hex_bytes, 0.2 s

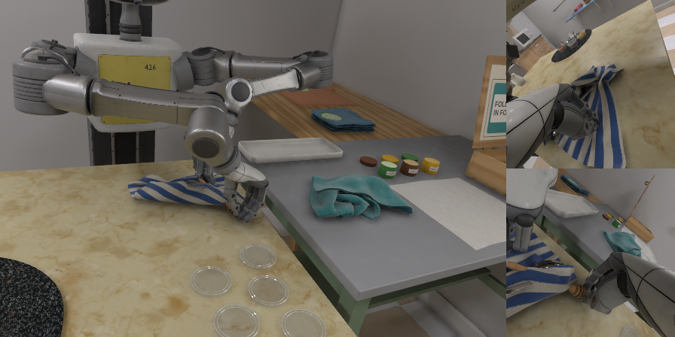R 31 465 730, 0 100 0, 85 0 53, 0, tips 17 43 133, 26 63 137, 7 48 134, -11 51 132. L -70 468 883, 3 100 8, 44 -8 89, 0, tips 18 -49 133, 25 -56 136, 7 -54 134, -11 -51 131. Base. Camera 1245, 6 44 90, 99 -13 0

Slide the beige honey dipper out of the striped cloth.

7BA8047F580B819824FFF8037E98147F97F8804800800800800800800800800800800800800FFF800800800800800800800800800800800800800800800
